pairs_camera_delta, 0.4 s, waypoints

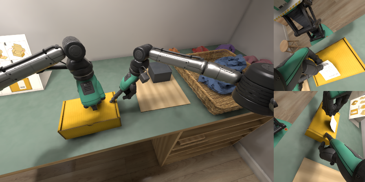R -12 30 572, 31 65 70, -95 27 17, 0, tips 30 83 85, 28 149 90, 5 41 65, -10 38 58, -14 29 74. L -178 42 483, -16 29 94, -34 -91 23, 0, tips 15 -40 124, 24 -49 125, 6 -52 125, -10 -43 56, -22 -42 51. Base. Head 0 41. Camera 1339, 0 -69 -72

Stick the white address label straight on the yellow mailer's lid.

R: position x=+1 y=+1 z=+1 rotation rx=+0.4 ry=+0.6 rz=-0.3 thumb thumb_x=+0 thumb_y=+0 thumb_z=+0 index index_x=-2 index_y=-5 index_z=+6 middle middle_x=+0 middle_y=+0 middle_z=+0 ring ring_x=+0 ring_y=-1 ring_z=+0 little little_x=+3 little_y=+1 little_z=-1 | L: position x=+2 y=+18 z=+8 rotation rx=+0.2 ry=+0.5 rz=-0.1 grip=+1 thumb thumb_x=+2 thumb_y=-15 thumb_z=-5 index index_x=-2 index_y=+5 index_z=-2 middle middle_x=-1 middle_y=+6 middle_z=-3 ring ring_x=+0 ring_y=+1 ring_z=+1 little little_x=+1 little_y=+1 little_z=+1 | base forward=+0 left=+0 turn_left=+0.0
